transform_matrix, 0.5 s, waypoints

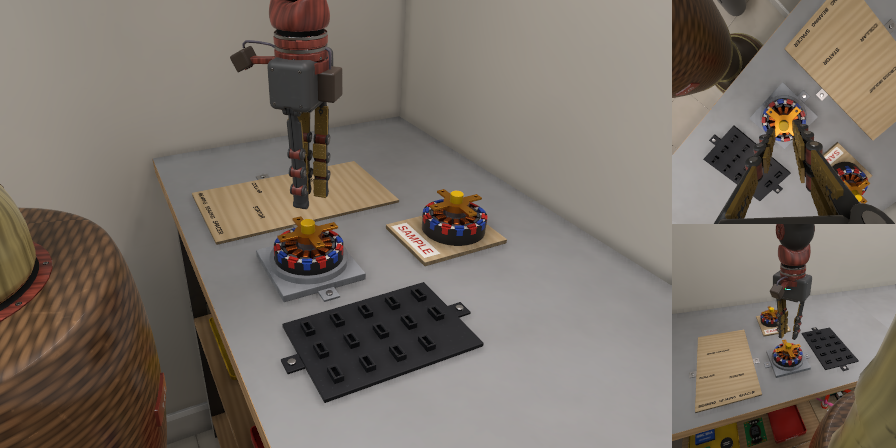R 399 191 129, 0 0 -100, 48 88 0, 28. Camera 335 -479 471, 13 85 -51, 99 -16 -1
matrix: -0.875 0.484 -0.001 0.399 0.484 0.875 0.002 0.191 0.002 0.002 -1.000 0.129; gripper: 0.028

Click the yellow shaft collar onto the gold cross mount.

matrix: -0.875 0.484 -0.002 0.399 0.484 0.875 0.001 0.191 0.002 -0.001 -1.000 0.183
